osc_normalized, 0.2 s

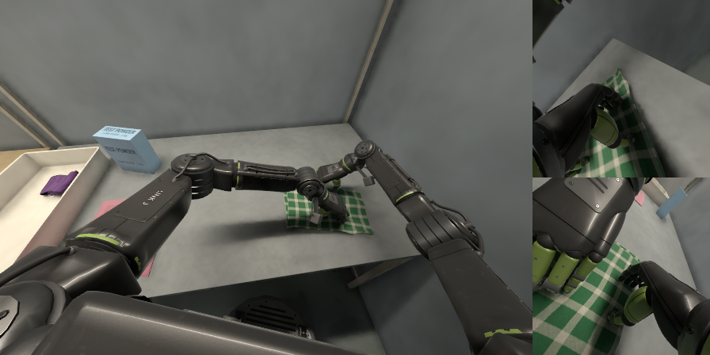R 563 -133 838, 0 -1 -100, -13 99 -1, 65, tips 15 7 124, 21 86 125, 4 87 126, -12 87 122, -27 89 109. L 434 -148 839, 0 -1 -100, -13 99 -1, 64, tips 15 -7 124, 21 -86 125, 4 -86 125, -13 -87 122, -28 -89 109. Base. Head 10 49. Camera 102 13 1414, 65 12 -75, 18 -98 0

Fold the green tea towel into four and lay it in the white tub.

[0.000, 0.000, -0.036, 0.000, 0.000, 0.000, -0.35, 0.000, 0.000, 0.000, 0.000, 0.000, 0.000, 0.000, 0.000, 0.000, 0.000, 0.000, 0.000, 0.000, 0.000, 0.000, -0.003, -0.001, -0.034, 0.000, 0.000, 0.000, -0.33, 0.000, 0.000, 0.000, 0.000, 0.000, 0.000, 0.000, 0.000, 0.000, 0.000, 0.000, 0.000, 0.000, 0.000, 0.000, 0.000, 0.000, 0.000, 0.000, 0.000]
